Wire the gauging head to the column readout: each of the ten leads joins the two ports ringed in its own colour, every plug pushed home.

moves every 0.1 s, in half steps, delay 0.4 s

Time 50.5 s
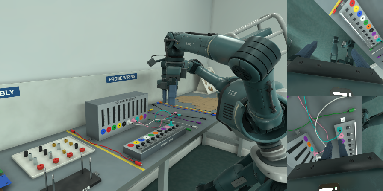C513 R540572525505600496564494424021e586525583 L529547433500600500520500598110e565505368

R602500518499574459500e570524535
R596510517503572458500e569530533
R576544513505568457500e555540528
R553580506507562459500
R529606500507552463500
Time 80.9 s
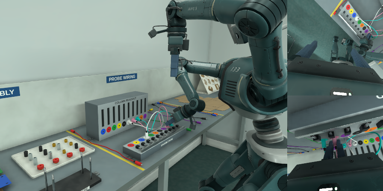C513 R534600513441563550436500424012e553521545 L530522433500600500520500598110e565480368

R502510499e502494506
R502502499496500495515e502490501
R502500499
hold
hold
R502494499
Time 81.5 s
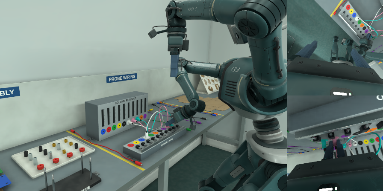C513 R534600513441564549436500423013e553521545 L529522433500600500520500598110e565480368

R513476488
R523452479500500500494
R511428487
R488414501
R463404518e535426546
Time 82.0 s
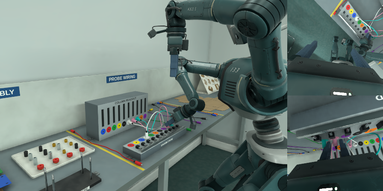C513 R535599513442565549435500424027e553519545 L529522433500600500520500598110e565480368

R448398531499498498500e549424557
R442400547503494495500
R446414562509488489500
R460450588521474478500
R477492608532462466500
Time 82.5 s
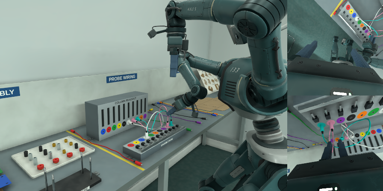C513 R533578512442566549436500423021e560504553 L529522433500600500520500598110e565480368

R491522621537454461500e574500583
R498532623538450458500e577520585
R500536620538448457500e579554591
R500538620538448457500e582572588
R498538623536446457500e584576573
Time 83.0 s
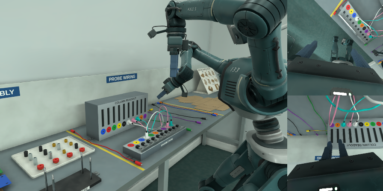C513 R522565534445568549455525414021e578497574 L529522433500600500520500598110e565480368

R500536620536446457500e585568560
R500536620536446457500e579558545
R498536623536444457500e571550533
R498536623534444458500e560534521
R498536623532444458500e550532515
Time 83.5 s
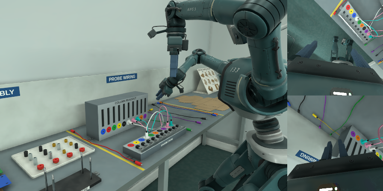C513 R522574566451573548512560421021e599514594 L529522433500600500520500598110e565480368

R498534621532444458500
R498536623532444458500
R498536621530442457500e516516504
R498534621528442457500
R498536623528442457500
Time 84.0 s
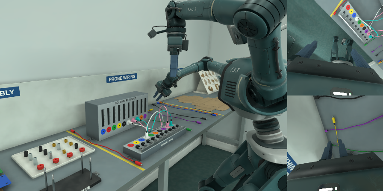C513 R522584599457576548567563460021e614523600 L529522433500600500520500598110e565480368

R496534623528442459500
R498536621526442460500
R498534615524444460500
R499526594520452466500
R495518566514464475500
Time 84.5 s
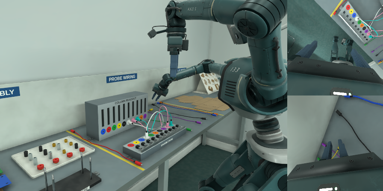C513 R522593631463580548593534515021e612526600 L529522433500600500520500598110e565480368

R497508534509480487500
R497504511
hold
R499500498
hold
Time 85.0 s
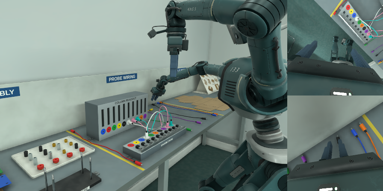C513 R522600655468582547584501555021e602529598 L529522433500600500520500598110e565480368

hold
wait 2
R503526503500502500500
R507548504500504500500
R507556502500504500500
R502544501
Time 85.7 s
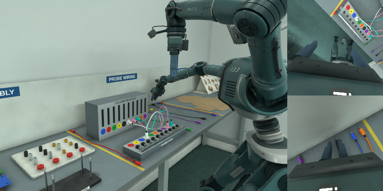C513 R522600655468582547583500556021e602529598 L529522433500600500520500598110e565480368

R501526502
hold
R500502500
R500502500500500500479
hold
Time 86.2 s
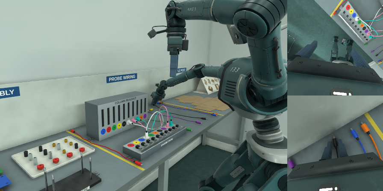C513 R523611656469582548584500554021e599534596 L529522433500600500520500598110e565480368

hold
hold
hold
hold
R503472495499504502500
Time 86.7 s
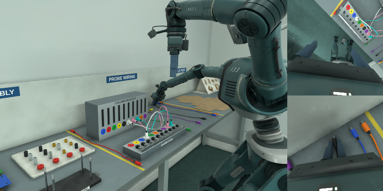C513 R523611656469582548585500553013e599534596 L529522433500600500520500598110e565480368

R513440486497508505500
R537428467492522517500
R557436443487536528500
R552448415481546536500
R527452395479548539500
R502460379479548539500
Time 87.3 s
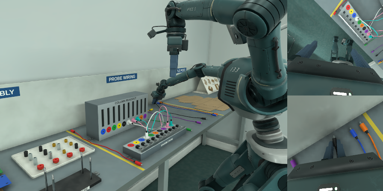C513 R525603654469582549587503550013e608529599 L529522433500600500520500598110e565480368

R482466374479546537500
R474470372478544535500
R469470372478542535500
R472472373476542535500
R472472373476542535500e442484493
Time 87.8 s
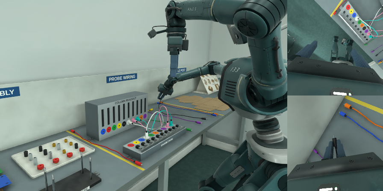C513 R533591629462578550592539510013e626529602 L529522433500600500520500598110e565480368

R472472375476542535500e428480488
R472470375476540535500e423482484
R472470375475540536500
R473470377475540536500
R470470375475540536500
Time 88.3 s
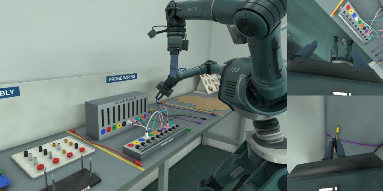C513 R525583596456574551570564468013e613526600 L529522433500600500520500598110e565480368

R470470375475540536500
R470470375473540536500e396492437
R473470377473538536500
R470470375473536538500
R472472375471536537500e411490408
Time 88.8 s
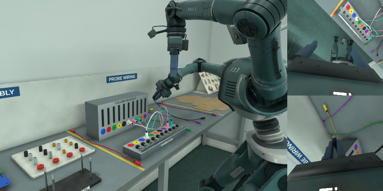C513 R517575563450570551530570435013e588524591 L529522433500600500520500598110e565480368

R472470375469536538500e419460393
R474470374471536537500e431436384
R490496380469538539500e445438380
R514528392465538540500e460452382
R541562416467534538500e470474398
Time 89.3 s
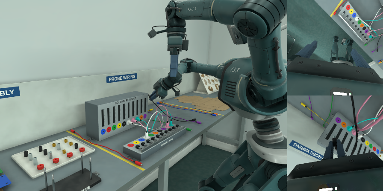C513 R510567531445565552484553417013e564520569 L529522433500600500520500598110e565480368

R561584444473528532500e476494413
R561588467480520524500e479522439
R550578478482516517500e482544457
R533568485488512509500e485548475
R518558491493506506500e490544478
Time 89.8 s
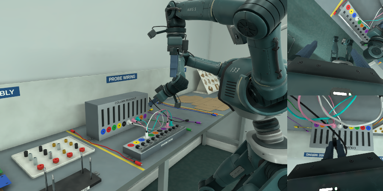C513 R513573503439559553445516418013e554510540 L529522433500600500520500598110e565480368

R507538496
R500516500
hold
hold
hold
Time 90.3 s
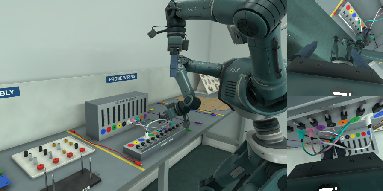C513 R522591498437557553436500423013e550520533 L529522433500600500520500598110e565480368

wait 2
R506500500501500502500
R513502501
R510510499501500502500
R504518499
R500522500
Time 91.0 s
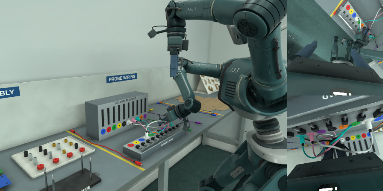C513 R523592499437557553436500423013e550520533 L529522433500600500520500598110e565480368

R500518500
R500512500
hold
R496502501
R494500502
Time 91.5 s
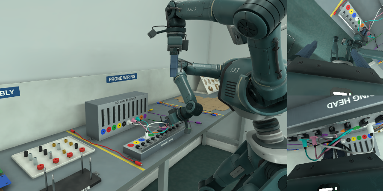C513 R524596499436556553436500423013e550523531 L529522433500600500520500598110e565480368

R492500502
R494500502
R496500501
hold
R500508500
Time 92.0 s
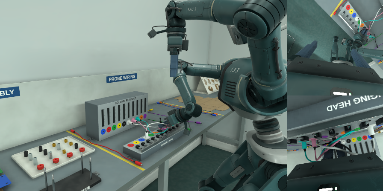C513 R523597499437557553436500423013e550524532 L529522433500600500520500598110e565480368

R500516500
R500522500
R500524500
R500526500
R501528502
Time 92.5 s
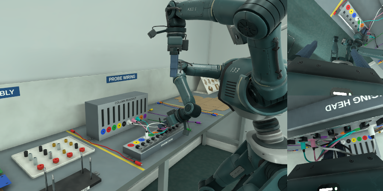C513 R522598499436556553436500423013e550525531 L529522433500600500520500598110e565480368

hold
hold
R502526499
hold
R502524499
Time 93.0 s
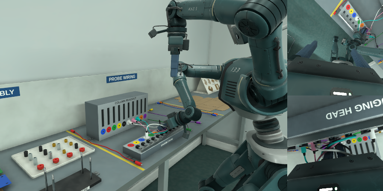C513 R522600499435553554436499423013e550527530 L530522433500600500520500598110e565480368

R502514499
R502504499494498493514
R502500499
R500496500497500497500
hold
R503496497
